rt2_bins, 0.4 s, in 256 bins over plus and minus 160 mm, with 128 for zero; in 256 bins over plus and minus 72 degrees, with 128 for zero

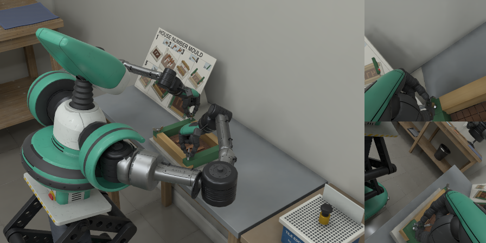R 403 -104 91, -1 4 -100, -31 95 4, 6, tips 16 31 125, 16 59 126, 7 45 63, -10 43 56, -22 42 51. L 567 99 89, 5 2 -100, -99 -11 -5, 7, tips 15 -32 124, 15 -63 125, 6 -44 66, -10 -41 59, -21 -41 53. Base. Camera -400 -1175 1089, 49 68 -55, 81 -59 0

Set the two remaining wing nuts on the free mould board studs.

0 128 129 122 128 128 128 255 128 128 128 128 128 128 128 128 128 128 128 128 128 128 128 128 129 122 128 128 128 255 128 128 128 128 128 128 128 128 128 128 128 128 128 128 128 128 128 128
